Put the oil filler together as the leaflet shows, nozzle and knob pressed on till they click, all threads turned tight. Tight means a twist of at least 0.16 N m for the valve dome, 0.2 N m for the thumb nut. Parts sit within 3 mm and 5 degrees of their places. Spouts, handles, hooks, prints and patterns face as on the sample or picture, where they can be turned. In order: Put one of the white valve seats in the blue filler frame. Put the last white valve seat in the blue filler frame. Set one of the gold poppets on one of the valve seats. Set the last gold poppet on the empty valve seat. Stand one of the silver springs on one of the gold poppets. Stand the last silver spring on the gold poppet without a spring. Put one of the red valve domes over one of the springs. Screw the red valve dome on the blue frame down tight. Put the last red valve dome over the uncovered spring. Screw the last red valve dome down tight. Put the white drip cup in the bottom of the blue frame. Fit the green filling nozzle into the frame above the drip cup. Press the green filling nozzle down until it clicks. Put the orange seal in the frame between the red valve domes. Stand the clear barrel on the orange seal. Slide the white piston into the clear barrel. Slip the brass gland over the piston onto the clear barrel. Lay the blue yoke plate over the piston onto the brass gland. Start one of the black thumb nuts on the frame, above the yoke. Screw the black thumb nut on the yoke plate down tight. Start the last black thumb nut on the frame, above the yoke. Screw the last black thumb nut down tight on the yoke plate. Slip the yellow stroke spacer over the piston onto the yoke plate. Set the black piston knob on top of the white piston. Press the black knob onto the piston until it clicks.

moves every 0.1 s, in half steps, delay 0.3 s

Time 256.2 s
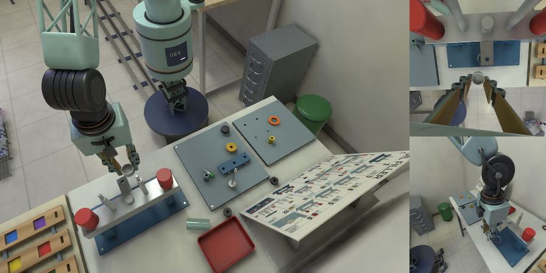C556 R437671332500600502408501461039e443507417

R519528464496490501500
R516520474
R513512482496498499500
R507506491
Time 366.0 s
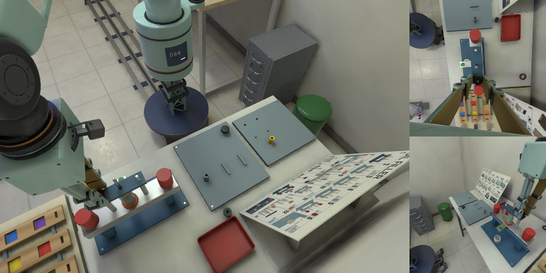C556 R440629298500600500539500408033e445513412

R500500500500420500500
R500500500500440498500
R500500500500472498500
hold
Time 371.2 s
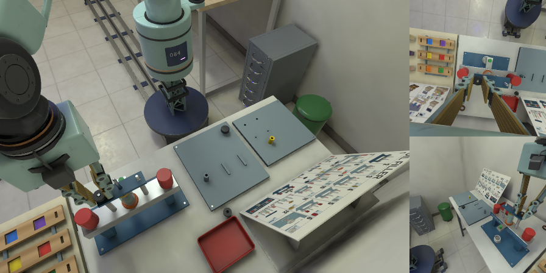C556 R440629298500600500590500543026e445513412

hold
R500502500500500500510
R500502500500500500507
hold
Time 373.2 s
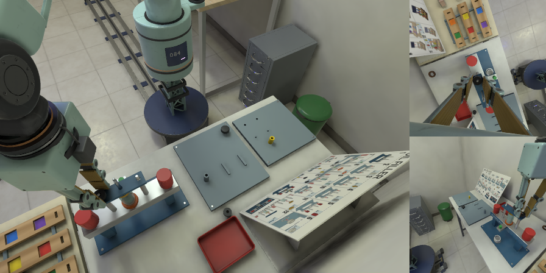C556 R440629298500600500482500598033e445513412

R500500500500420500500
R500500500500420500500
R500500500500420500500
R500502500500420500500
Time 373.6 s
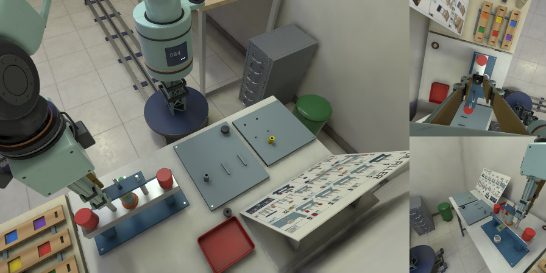C556 R440629298500600500428500569033e445513412

R500502500500420500500
R500500500498420500500
R500500500498420500500
R500498500500420500500
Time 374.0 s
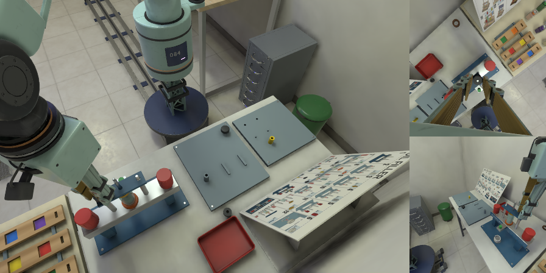C556 R440629298500600500402500522033e445513412

R500500498500420502500
R500500500500420502500
R500500502500420500500
R500500500500420500500
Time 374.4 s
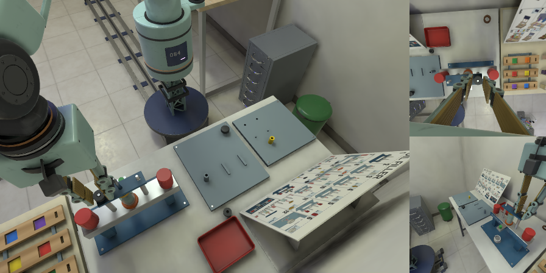C556 R440629298501600500408501461033e445513412

R500500500500420500500
R500500500500420500500
R500500500500420500500
R500500500500420500500
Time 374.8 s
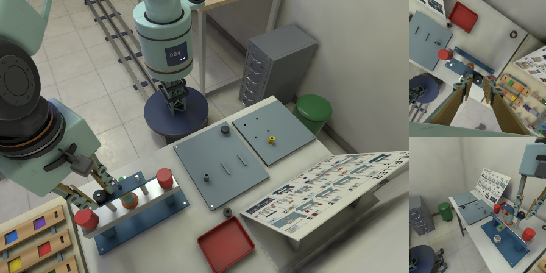C556 R440629298500600500455500411033e445513412

R500500500500420500500
R500500500500420500500
R500500500500420500500
R500500500500420500500
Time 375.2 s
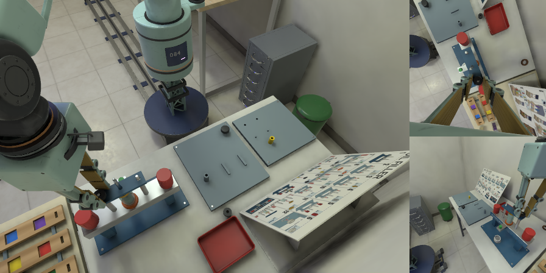C556 R440629298500600500516500401033e445513412

R500500500500420500500
R500500500500420500500
R500500500500420500500
R500500500500438500500
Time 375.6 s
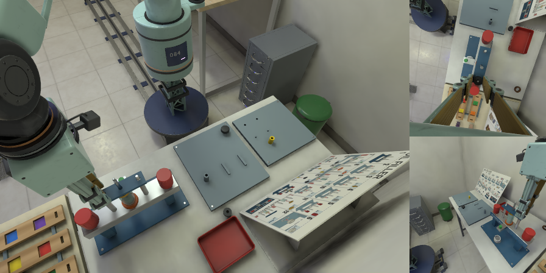C556 R440629298500600500570500429033e445513412

R500500500500472500500
R500500500500494500500
hold
hold
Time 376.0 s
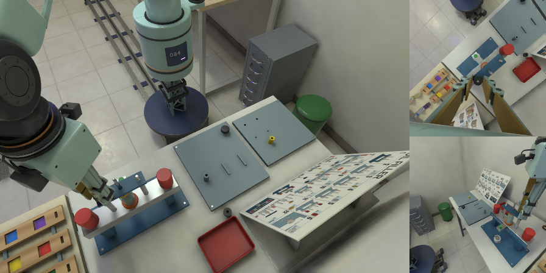C556 R440629298500600500596500473033e445513412

R500500500500500500485
hold
hold
hold
R500500500
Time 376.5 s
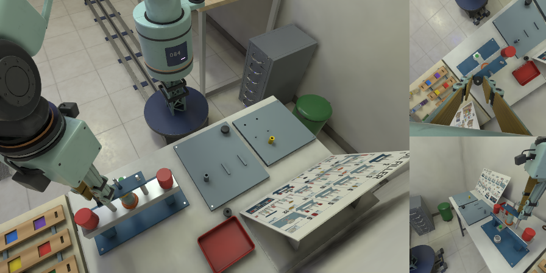C556 R440629298500600500596500474033e445513412

hold
R500500500500520498500
R500500500500552500490
R500500500500574500500
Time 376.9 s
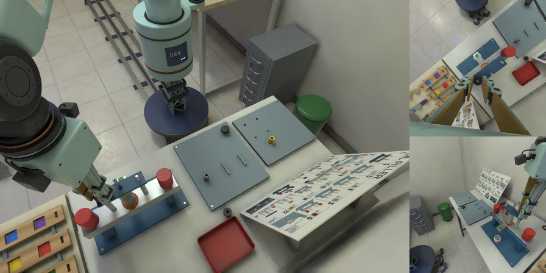C556 R440629298500600500596500474025e445513412

R500500500498580500500
R500500500500580500500
R500500500500580500500
R500500500500580500500
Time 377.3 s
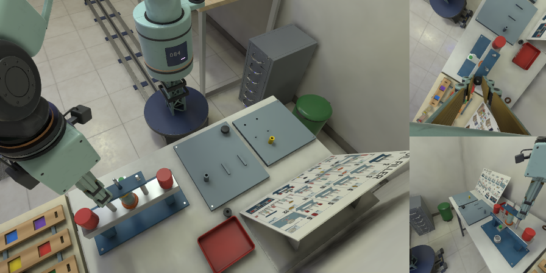C556 R440629298500600500572500430025e445513412

R500500500500580500500
R500500500500580500500
R500500500500580500500
R500500502500580500500
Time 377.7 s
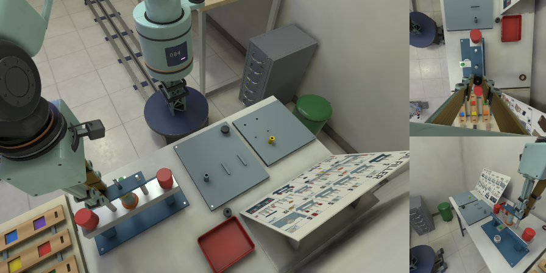C556 R440629298500600500518500402025e445514412

R500500502500580500500
R500500502500580500500
R500500502500580500500
R500500502500580500500
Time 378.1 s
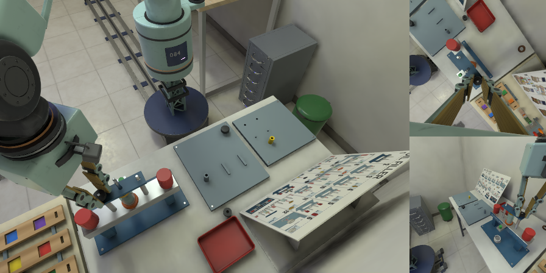C556 R440629298500600500464500407025e445513412

R500500502500580500500
R500500502502580500500
R500500502502580500500
R500500502500580500500
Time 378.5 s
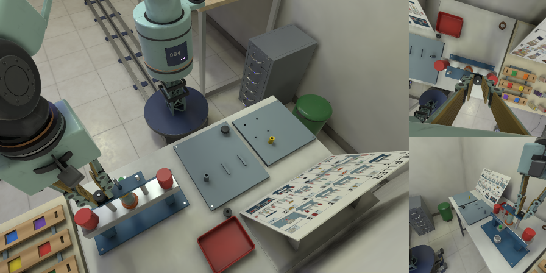C556 R440629298500600499417500445025e445513412

R500500502500580500500
R500500502502580500500
R500500502502582498500
R500500502500582500500
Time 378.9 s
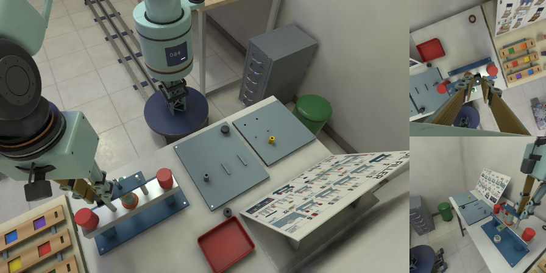C556 R440629298500600499401500511025e445513412

R500500502500580500500
R500500502500580500500
R500500502502580498500
R502500502500580498500
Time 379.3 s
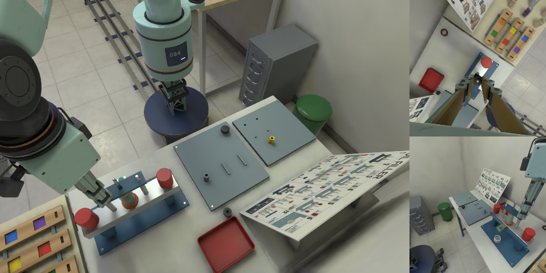C556 R440629298500600499426500568025e445513412

R500500502500580500500
R502500502500580500500
R500500502500580500500
R500500500500580500500
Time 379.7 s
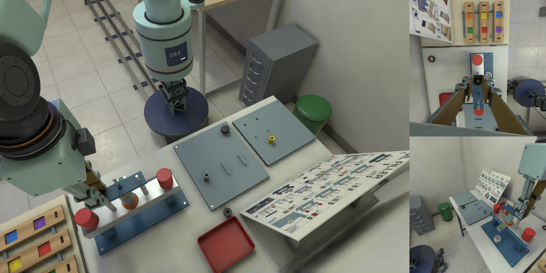C556 R440629298500600500480500598025e445513412

R500500500500580498500
R502500500500580498500
R502500500500580500500
R500500500502580500500
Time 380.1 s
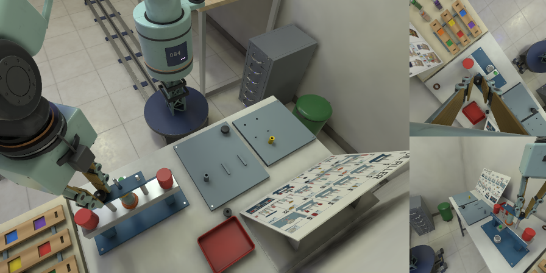C556 R440629298500600500533500594025e445513412

R500500500502580498500
R500500500500580498500
R500500500500574500500
R500500500500546498500
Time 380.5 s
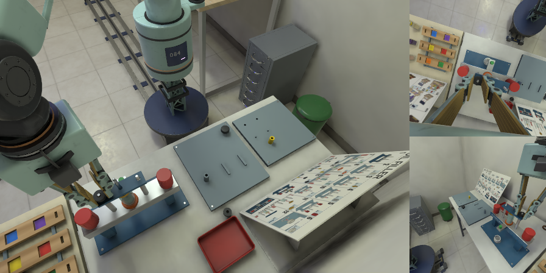C556 R440629298500600500586500551025e445513412

hold
R500500500500502500500
hold
hold
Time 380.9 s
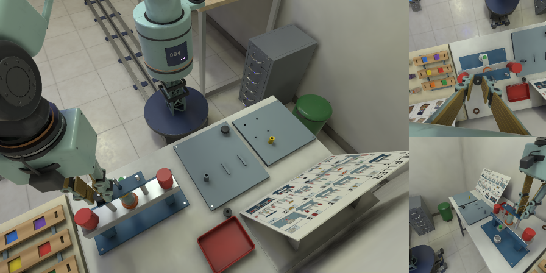C556 R440629298500600500599500517025e445513412

R500500500500500500510
R500500500500500500508
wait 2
R500500500500494498500
R500500500500464500500
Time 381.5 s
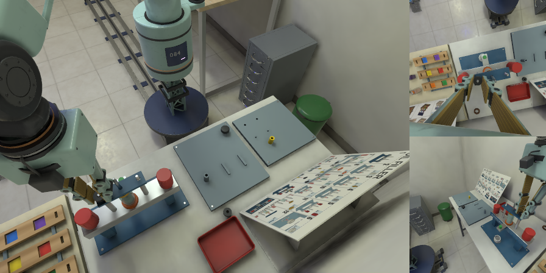C556 R440629298500600500599500517034e445513412

R500500500500434500500
R502500500500422500500
R498502500500420500500
R500500500500420500500
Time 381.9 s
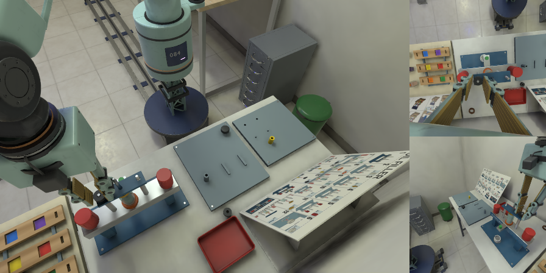C556 R440629298500600500591500542033e445513412

R500498500500420500500
R500500500500420500500
R500502500500420500500
R500500500500420500500
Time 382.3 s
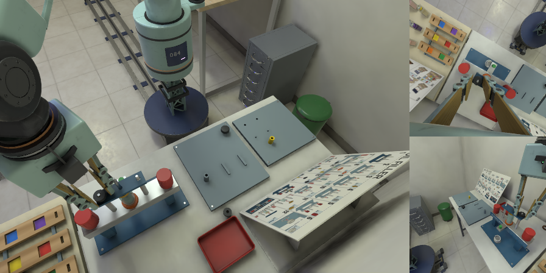C556 R440629298500600500549500587033e445513412

R500500500500420500500
R500500500500420500500
R500500500500420500500
R500500500500420500500
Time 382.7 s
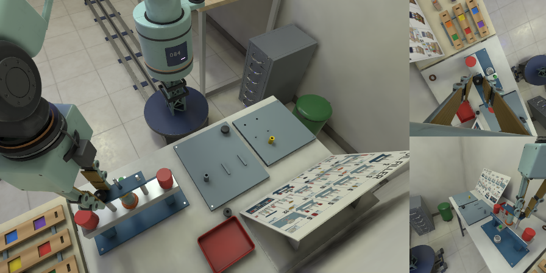C556 R440629298500600500489500599033e445513412

R500500500500418500500
R500500500500420500500
R500500500500420500500
R500500500500420500500
